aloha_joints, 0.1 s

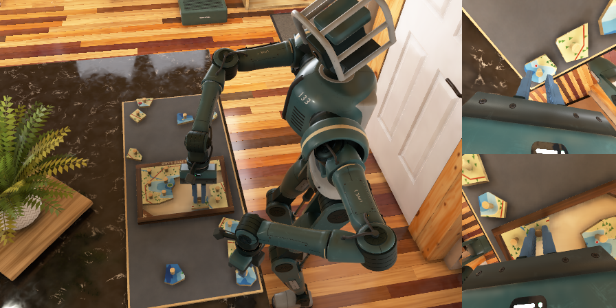R joints 91 -11 -104 68 -79 60 -14, 428 196 54, -1 30 -95, 100 0 -1, 13. L joints 49 103 -65 125 -92 73 -12, 287 438 59, 0 0 -100, -59 -81 0, 27. Torso joints 461. Base. Camera 363 1033 1236, -2 -66 -75, -100 1 2
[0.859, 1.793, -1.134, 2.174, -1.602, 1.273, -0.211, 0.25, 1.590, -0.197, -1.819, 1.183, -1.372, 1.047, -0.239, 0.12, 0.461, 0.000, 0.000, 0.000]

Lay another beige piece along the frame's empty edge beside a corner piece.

[0.836, 1.775, -1.160, 2.154, -1.618, 1.236, -0.215, 0.25, 1.576, -0.203, -1.830, 1.175, -1.382, 1.035, -0.239, 0.00, 0.461, 0.000, 0.000, 0.000]
